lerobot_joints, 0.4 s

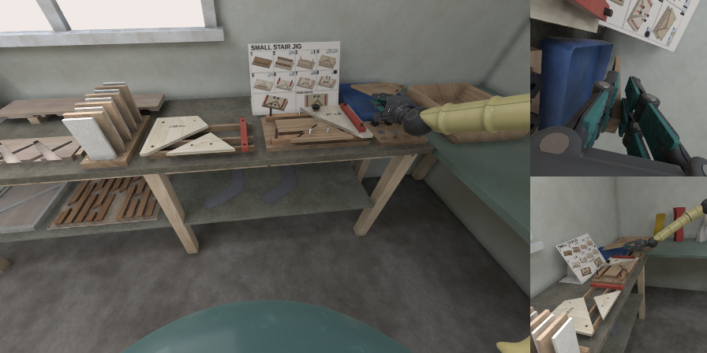R joints 140 54 16 104 -24 32 54, 915 -486 124, 99 6 -14, 14 3 99, 12. Torso joints 405. Base. Head -2 45. Camera 132 -5 494, 71 -3 -71, -4 -100 0
{"j1.pos": 139.9, "j2.pos": 53.8, "j3.pos": 15.6, "j4.pos": 103.7, "j5.pos": -23.9, "j6.pos": 31.8, "j7.pos": 53.7, "grip.pos": 10, "t1.pos": 405.3, "forward.pos": 0.0, "left.pos": 0.0, "turn_left.pos": 0.0, "pan.pos": -2.3, "tilt.pos": 44.9}

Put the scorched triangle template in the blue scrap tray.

{"j1.pos": 130.2, "j2.pos": 45.7, "j3.pos": 20.4, "j4.pos": 89.5, "j5.pos": -21.0, "j6.pos": 24.3, "j7.pos": 57.0, "grip.pos": 6, "t1.pos": 405.3, "forward.pos": 0.0, "left.pos": 0.0, "turn_left.pos": 0.0, "pan.pos": -2.3, "tilt.pos": 44.9}
